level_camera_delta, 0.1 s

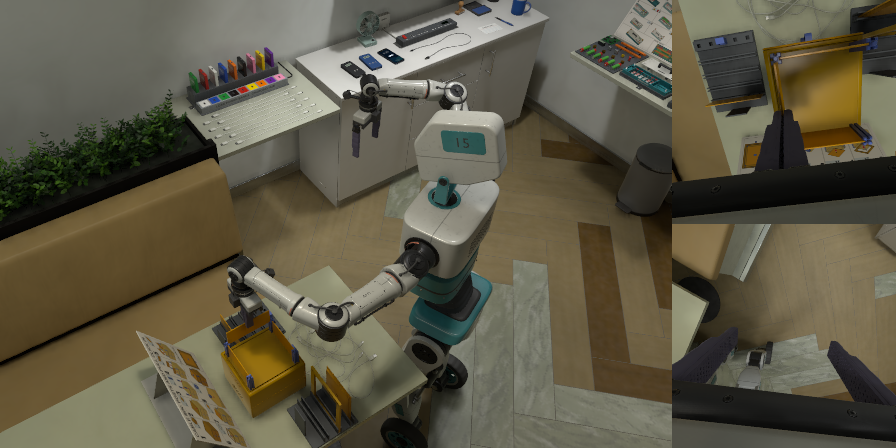R 137 1514 1860, 0 100 0, 55 0 84, 128. L -243 1641 1140, 0 100 0, 58 0 -82, 2. Base. Camera 1906, 1 72 69, 100 -2 0

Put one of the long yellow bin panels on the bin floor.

L500506500500500500498
